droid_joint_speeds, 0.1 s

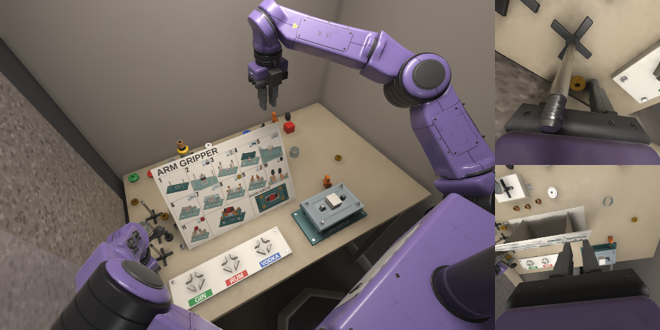R joints 129 11 61 49 86 127 -2, 590 -119 352, 0 0 -100, -18 -98 0, 21. L joints 132 23 -2 90 -21 -51 129, 515 418 18, -5 17 -98, -95 -32 0, 46. Torso joints 749. Base. Camera 160 250 747, 54 -35 -77, -60 -79 -7

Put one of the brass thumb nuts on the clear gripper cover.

[-0.01, -0.01, 0.00, -0.02, 0.00, 0.00, -0.01, 0.77, -0.01, 0.00, 0.01, -0.01, 0.01, -0.02, 0.00, 0.93, 0.000, 0.000, 0.000, 0.00]
